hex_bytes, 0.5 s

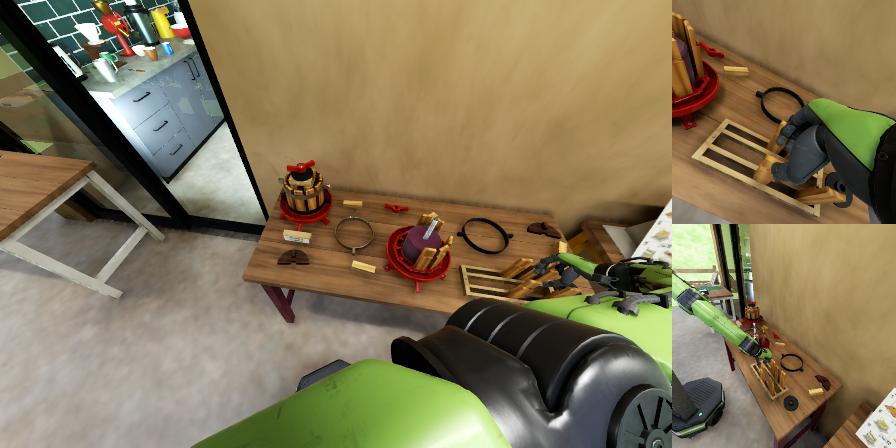R 640 647 288, -20 98 -4, 17 8 98, 26, tips 15 26 124, 24 67 126, 7 68 126, -10 40 66. Base. Head -23 53. Camera 831, 0 80 61, 100 0 0

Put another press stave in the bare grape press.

79D828A17800800800BA3800800800800800800800800800800800800800800800800800
